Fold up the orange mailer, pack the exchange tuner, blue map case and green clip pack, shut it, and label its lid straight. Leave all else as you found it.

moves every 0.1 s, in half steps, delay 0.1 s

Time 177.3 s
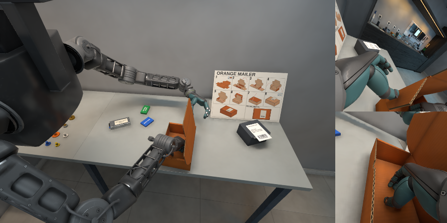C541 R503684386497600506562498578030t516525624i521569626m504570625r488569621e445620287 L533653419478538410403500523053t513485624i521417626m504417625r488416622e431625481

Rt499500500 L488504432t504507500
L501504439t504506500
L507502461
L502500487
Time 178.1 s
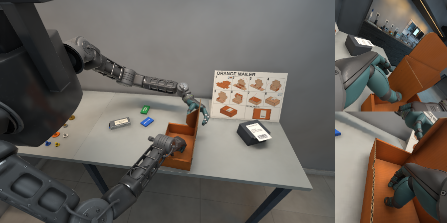C541 R503684386497600506562498578030t515525624i521569626m504570625r488569621e445619287 L531653410478538410403500524061t517493624i521417626m504417625r488416622e431626479

L526500566t499497500
L517500536t498498500
Rm500504503
Rm500504503
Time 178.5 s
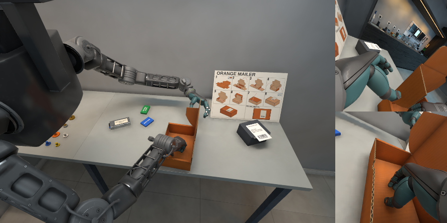C541 R504684386497600506562498578030t515524624i521569626m504570625r488569621e445619287 L536653423478538410403500524057t516489625i521417626m504417625r488416622e434624479

Rt500500501
hold
Rm500503503
L496502501
Rm500503502 L496504501
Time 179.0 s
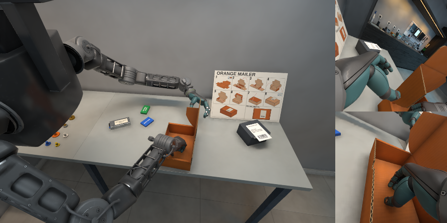C541 R503684386497600505562498578030t515525625i521569626m504570626r488569621e445619287 L536653423478538410403500523057t515489625i521417626m504417625r488416622e434624479

Rt500500499
hold
hold
R492476488499492499500m500502502 L460502515510504493500t500497500i500503500m500503500r500504500e465488535
R492432483499484493500 L420504531520506489500t500489500i500512500m500512500r500512500
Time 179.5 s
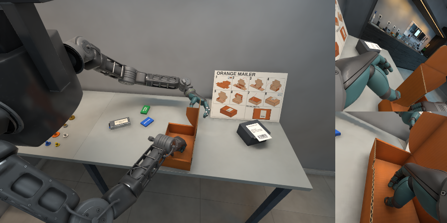C541 R503684385497600505562498579030t515525624i521569626m504570626r488569621e446619285 L535653423478538410403500524057t515489625i521417626m504417625r488416622e432624482

R496398484501478486500m500499499 L398508543526508487500t500489500r500512500
R502400482501478483500m500497498 L407504537526508487500t500489500i500507500m500507500r500506500
R507430463499476479500e505458449 L421502521527510485500t500490498i500506499m500503499r500504500
R506464448495476474500 L436504502530512486500t500497500i500503500m500503500r500503500
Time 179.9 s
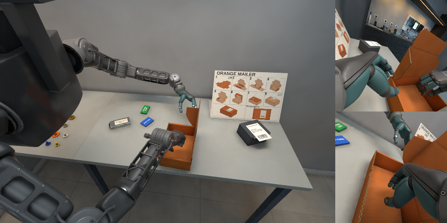C541 R503665381507600505549492587030t515525624i521569626m504570626r488569621e447611275 L515655432479556420405505529034t515477625i521428626m504428625r488428622e415616496

R505488435494476473500 L455504481530514486500t501491498i500508499m500504500
R507500437493478471500 L473502468530516488500t502479493i499514496m500507498
R506512442494482470500 L483502458530516488500t500502500i500499500m500500501
R505524455494488467500 L489500456530516488500m500498501
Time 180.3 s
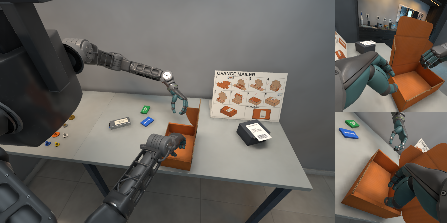C541 R505662370524597504533488594029t515525624i521569626m504569626r488569621e444607266 L507656429478572435408507539016t516466622i521437624m504433624r488431622e412610501

R497544473496494466500 L488502454530514488500
R493554490497500465500t500503501i500494500m500495500r500496500 L489504453530514488500
R493548498497502470500 L489504453530516488500
R496536501498504477500t500504500i500494500m500495500r500496500 L489506453530516488500
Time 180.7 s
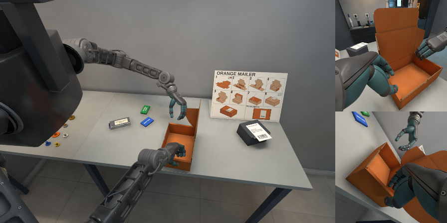C541 R505671363550587502525484596026t515526624i521566626m504567626r488567621e433616262 L504658420480588458414505551028t515474624i521432625m504431625r488431622e419607501

R500522500499504484500t500506500i500493500m500494500r500496500 L492512450532514487500
R499516501499502490500i500494500m500495500r500496500 L495520447530514486500
R499512501499500493500t500505500i500493500m500494500r500496500 L502536441529516484500
R499512501499500493500t500499500i500493500m500494500r500496500 L511554438526514484500
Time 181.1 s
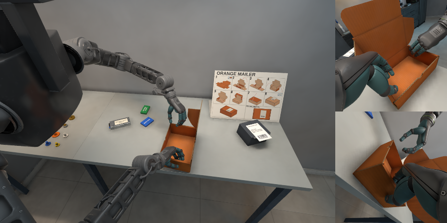C541 R505675363558582500525483595014t515531625i521559626m504561626r488563621e429621264 L502660411485596477420501560028t515475624i521431625m504431625r488431622e423611497

R497514500498502491500i500493500m500494500r500496500 L513572444522512485500
R497516500498502491500i500496499m500497499r500496500 L513584455516510488500
R497518500498502491500t502517495i499490496m500496498r500490500 L509582475
R499516499498502491500t504533487i499484492m500493496 L505570490503502497500
